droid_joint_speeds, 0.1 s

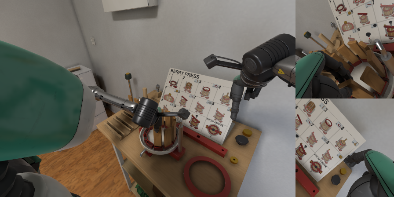R joints 133 64 -100 106 -97 76 -136, 559 -262 292, 0 0 -100, 100 -1 0, 96, tips 15 -12 123, 23 106 124, 6 106 125, -10 40 66, -21 39 60. L joints 109 17 -89 114 57 -110 113, 466 -18 180, 10 4 -99, -92 -38 -11, 5, tips 14 -36 124, 24 -55 126, 6 -58 125, -10 -42 56, -22 -42 51. Torso joints 176. Base. Camera 119 -205 580, 71 44 -54, 47 -88 -10

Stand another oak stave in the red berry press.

[0.00, 0.00, 0.00, 0.00, 0.00, 0.00, 0.00, 0.00, 0.000, 0.000, 0.000, 0.000, 0.000, 0.000, 0.000, 0.000, 0.000, 0.000, 0.000, 0.000, 0.000, 0.000, 0.000, 0.15, -0.04, -0.19, -0.04, 0.14, 0.11, 0.20, 1.00, 0.014, 0.000, 0.000, 0.000, 0.000, 0.000, -0.003, 0.009, -0.009, 0.000, 0.000, 0.000, 0.000, 0.000, 0.000, -0.001, 0.000, 0.000, 0.00]
